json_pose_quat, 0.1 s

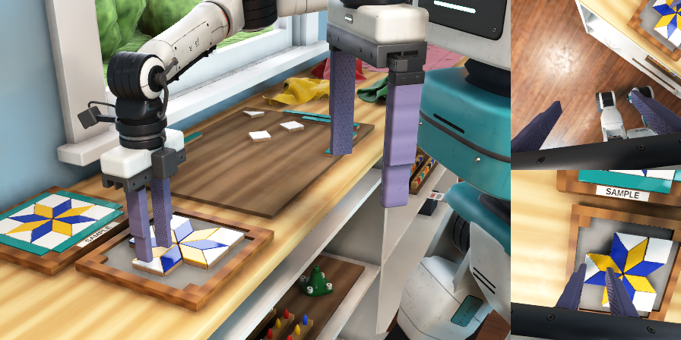R 559 -74 46, 0 0 -100, -67 -74 0, 35. L 340 180 252, 0 0 -100, 0 -100 0, 128. Base. Camera 571 701 485, -20 -90 -39, -97 22 -2
{"right": {"position": [0.559, -0.074, 0.046], "rotation": [0.002, 0.933, -0.361, 0.001], "gripper": 0.035}, "left": {"position": [0.340, 0.180, 0.252], "rotation": [0.000, 1.000, 0.000, 0.000], "gripper": 0.128}, "base": [0.000, 0.000, 0.000]}

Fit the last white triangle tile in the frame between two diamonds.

{"right": {"position": [0.546, -0.104, 0.056], "rotation": [0.002, 0.936, -0.353, 0.001], "gripper": 0.040}}
